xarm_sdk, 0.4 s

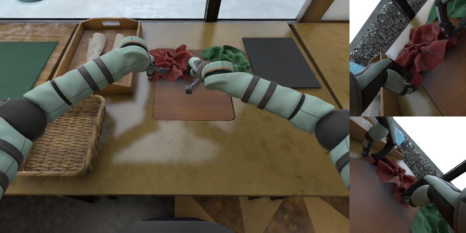R 684 -60 18, 33 11 -94, 89 29 35, 0, tips 13 36 104, 18 44 106, 3 41 105. L 682 89 13, 2 0 -100, -100 6 -2, 16, tips 13 -24 105, 18 -53 105, 4 -52 105. Base. Head 0 43. Camera 209 0 486, 52 0 -85, 0 -100 0
right.set_servo_cartesian([683.8, -59.7, 17.7, 159.8, -0.1, 107.8])
right.set_gripper_position(0)
right.move_thumb(12.6, 35.8, 104.3)
right.move_index(17.9, 43.7, 105.6)
right.move_middle(3.2, 40.7, 105.5)
left.set_servo_cartesian([682.0, 88.9, 12.9, -178.8, 0.1, -93.6])
left.set_gripper_position(164)
left.move_thumb(12.6, -24.2, 104.6)
left.move_index(17.6, -53.2, 105.1)
left.move_middle(3.7, -51.6, 105.4)
base.move(0.0, 0.0, 0.0)
head.move(0.0, 43.1)

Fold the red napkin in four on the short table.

right.set_servo_cartesian([684.2, -59.6, 17.4, 159.8, -0.1, 107.8])
right.set_gripper_position(1)
right.move_thumb(12.7, 38.9, 103.2)
right.move_index(17.8, 40.5, 104.4)
right.move_middle(3.3, 39.8, 105.1)
left.set_servo_cartesian([682.0, 89.8, 9.0, -178.6, 0.2, -93.6])
left.set_gripper_position(18)
left.move_thumb(12.5, -31.1, 104.6)
left.move_index(17.6, -46.0, 105.2)
left.move_middle(3.7, -42.8, 105.5)
